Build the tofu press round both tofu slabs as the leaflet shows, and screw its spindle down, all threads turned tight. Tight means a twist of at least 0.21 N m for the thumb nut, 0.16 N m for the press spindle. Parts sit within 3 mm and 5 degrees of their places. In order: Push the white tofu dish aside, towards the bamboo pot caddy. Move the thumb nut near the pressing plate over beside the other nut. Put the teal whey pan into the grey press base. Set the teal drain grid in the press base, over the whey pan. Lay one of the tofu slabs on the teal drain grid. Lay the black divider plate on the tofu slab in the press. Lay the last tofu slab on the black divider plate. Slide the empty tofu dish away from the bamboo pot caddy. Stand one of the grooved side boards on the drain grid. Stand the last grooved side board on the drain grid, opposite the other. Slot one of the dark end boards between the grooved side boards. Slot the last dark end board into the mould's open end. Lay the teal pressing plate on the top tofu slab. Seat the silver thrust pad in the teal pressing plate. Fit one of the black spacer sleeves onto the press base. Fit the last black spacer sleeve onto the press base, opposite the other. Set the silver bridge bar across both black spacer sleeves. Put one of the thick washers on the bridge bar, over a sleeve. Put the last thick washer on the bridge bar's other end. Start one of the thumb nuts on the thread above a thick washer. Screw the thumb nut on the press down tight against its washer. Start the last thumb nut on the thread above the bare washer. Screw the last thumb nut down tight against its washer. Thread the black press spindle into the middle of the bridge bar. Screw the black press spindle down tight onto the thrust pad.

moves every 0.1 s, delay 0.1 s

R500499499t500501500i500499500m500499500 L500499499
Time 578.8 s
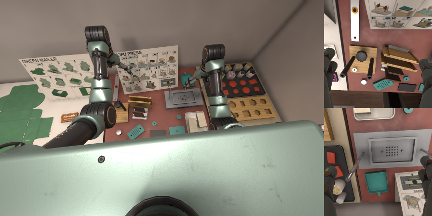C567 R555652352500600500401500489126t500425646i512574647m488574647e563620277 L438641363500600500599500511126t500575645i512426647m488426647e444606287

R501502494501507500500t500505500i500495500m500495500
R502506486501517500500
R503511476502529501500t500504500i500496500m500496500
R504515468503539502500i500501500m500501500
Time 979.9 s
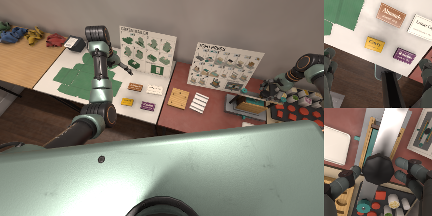C567 R651652338500600500471500596053t500464645i512534646m488534647e631580262 L438641363500600500599500511126t500575645i512426647m488426647e444605287

R499499498500443500500
R499499498501442500500
R499498499501442500500
R499498499500442499500
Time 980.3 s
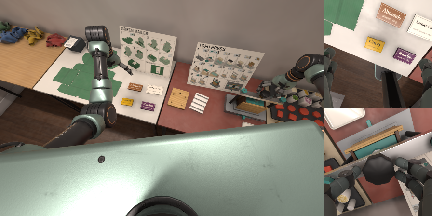C567 R651652339500600500408500540053t500464645i512534646m488534647e631580262 L438641363500600500599500511126t500575645i512426647m488426647e444605287

R499498499500442499500
R499498499500441500500
R499498499500443500500
R498499498500442500500
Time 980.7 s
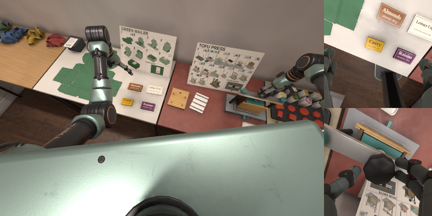C567 R651652339500600500410500456053t500464645i512534646m488534647e630580262 L438641363500600500599500511126t500575645i512426647m488426647e444605287

R498499498500444500500
R499498499500454500500
R499498499500468500500
R499498498500483500500
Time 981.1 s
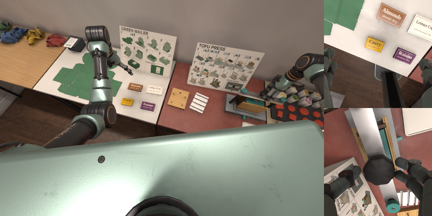C567 R651652339500600500459500409053t500464645i512534646m488534647e630581263 L438641363500600500599500511126t500575645i512426647m488426647e444605287

R499498498500494500500
hold
hold
R499499498501502500500t500504500i500496500m500496500
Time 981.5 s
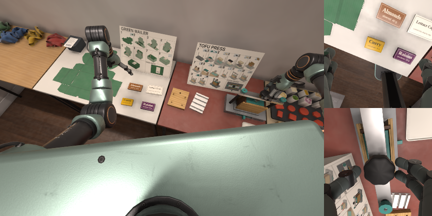C567 R651652339500600500464500407053t500464645i512534646m488534647e630581263 L438641363500600500599500511126t500575645i512426647m488426647e444605287

R499499498501504500500t500505500i500495500m500495500
R499498498500510500500m500495500
R499498499500517500500t500505500i500495500m500495500
R499499499500528500500t500505500i500495500m500495500
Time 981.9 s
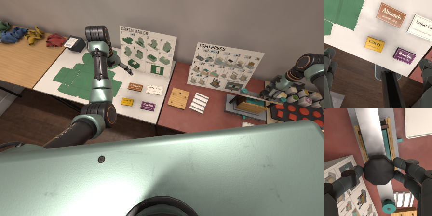C567 R651652339500600500450500413044t500469645i512530646m488530647e630580262 L438641363500600500599500511126t500575645i512426647m488426647e444605287

R499499499500538500500i500500501m500499500
R499499498500548500500i500498499m500497499
R499499498500555500500t500508498i500493498m500492498
R499499498500556500500t500514496i500488497m500487497
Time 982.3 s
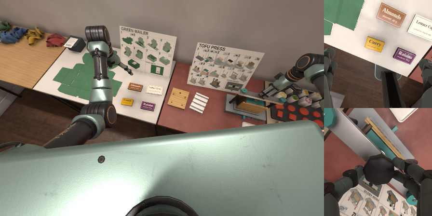C567 R651652339500600500406500465042t500471646i512529646m488530647e630580262 L438641364500600500599500511126t500575645i512426647m488426647e444605287

R499499498500556499500t500516495i500487497m500487497
R499499498500557499500t500516495i500487497m500486497
R499499499500558500500t500516495i500487497
R499499499500559500500
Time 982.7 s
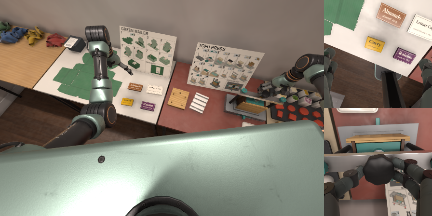C567 R651652339500600500412500548040t500472645i512528646m488528646e630581262 L438641364500600500599500511126t500575645i512426647m488426647e444605288

R499499499500557500500m500487497
R499499499501556500500
R499499499501558500500
R499499499500558500500
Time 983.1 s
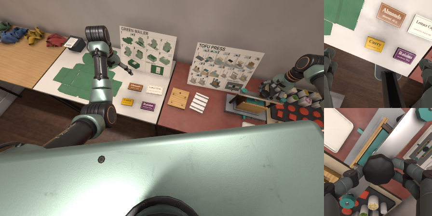C567 R650652339500600500479500598040t500471645i512528646m488528646e631580262 L438641364500600500599500511126t500575645i512426647m488426647e444605288

R499499499500557500500
R499499499500557500500
R499499499500557500500
R499499499500557500500
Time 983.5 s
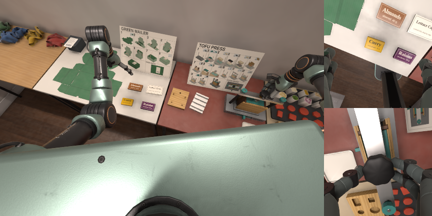C567 R650652339500600500560500580040t500471645i512528646m488528646e631580262 L438641364500600500599500511126t500575645i512426647m488426647e444605288

R499499500500558500500
R499499500500558500500
R500499499500558500500
R500499500500558500500
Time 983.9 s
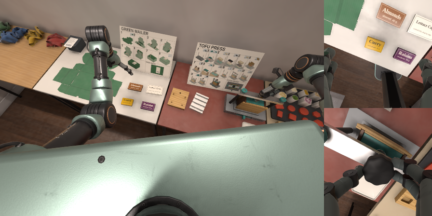C567 R650652339500600500600500505040t500471645i512528646m488528646e630581262 L438641364500600500599500511126t500575645i512426647m488426647e444605288

R500499500500557500500
R500499499500557500500
R500499499500558500500
R500499499500557500500
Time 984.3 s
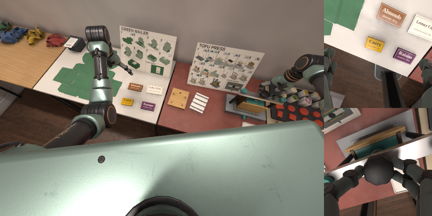C567 R650653339500600500570500429040t500471645i512528646m488528646e630581263 L438641364500600500599500511126t500575645i512426647m488426647e444605287

R500499499500557499500
R500499499500546499500
R500499499500533500500
R500499499500518500500
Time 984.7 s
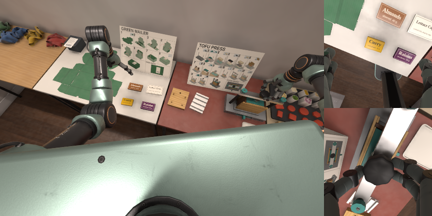C567 R650653339500600500509500400040t500472645i512528646m488528646e630582263 L438641364500600500599500511126t500575645i512426647m488426647e444605287

hold
hold
hold
R500498499500499500500t500509498i500494499m500494499
R500499499500497500500t500499500i500499500m500499500
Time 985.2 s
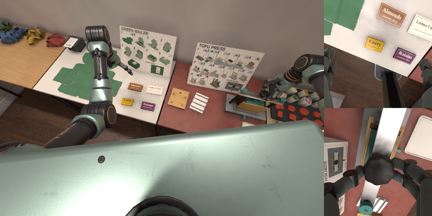C567 R650653339500600500503500400040t500472645i512528646m488528647e630582263 L438641364500600500599500511126t500575645i512426647m488426647e444605287

R500499499501492500500t500498500i500501500m500501500
R499499498501486500500t500497500i500502500m500502500
R499499498500474500500t500496500i500503500m500503500
R499499499500462500500t500495500i500505500m500505500
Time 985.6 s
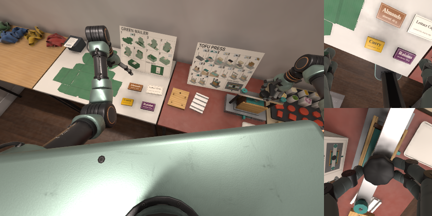C567 R650653339500600500525500403045t500468645i512531647m488531647e630581263 L438641364500600500599500511126t500575645i512426647m488426647e444605287

R499498499500453500500m500504500
R498498497500448500500
R498498497500444500500
R499498497501443500500
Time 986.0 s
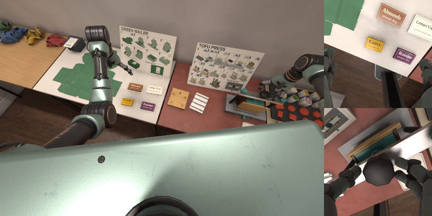C567 R650653339500600500585500448053t500465645i512534647m488534647e630581262 L438641363500600500599500511126t500575645i512426647m488426647e444605287

R499498498501444500500
R499499498500445500500
R499499498500444500500
R499498498500445500500
